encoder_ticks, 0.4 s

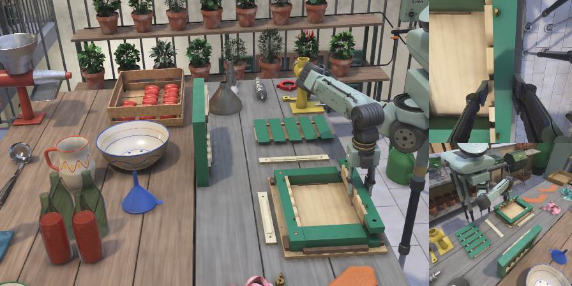R joints 39 107 -63 142 121 -92 18, 430 164 943, 0 0 -100, -100 1 0, 39. Torso joints 619. Base. Camera 866 1417 1848, 0 -87 -50, -100 3 -5
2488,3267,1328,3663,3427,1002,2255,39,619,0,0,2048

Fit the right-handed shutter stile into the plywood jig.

2489,3259,1307,3664,3405,1007,2249,31,619,0,0,2048
